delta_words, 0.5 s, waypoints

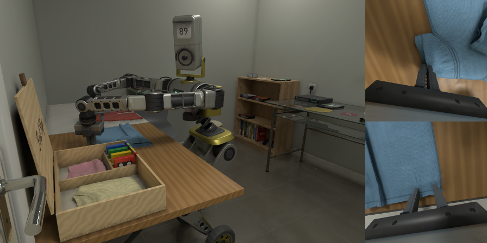R -476 398 1301, 11 97 -21, -86 -1 -50, 33. L -407 408 1012, 0 99 14, 100 1 -2, 4. Base. Camera 423, 0 27 96, 100 -1 0

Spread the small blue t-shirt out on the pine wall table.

R left 1 near 2 open 1 L right 1 down 6 tipright 1 close 1 B500500500
